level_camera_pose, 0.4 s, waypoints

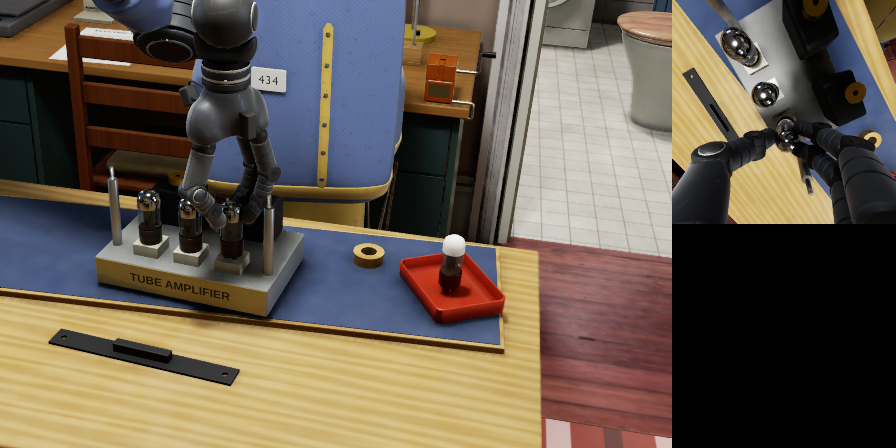R -113 577 1055, 1 100 1, 72 -1 69, 18, tips 0 -20 175, 15 21 177, -15 20 177. Camera 725, 2 49 87, 100 -5 0
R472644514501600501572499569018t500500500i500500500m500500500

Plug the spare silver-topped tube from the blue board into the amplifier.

R472647513501600501572499569003t500523490i500483494m500482493
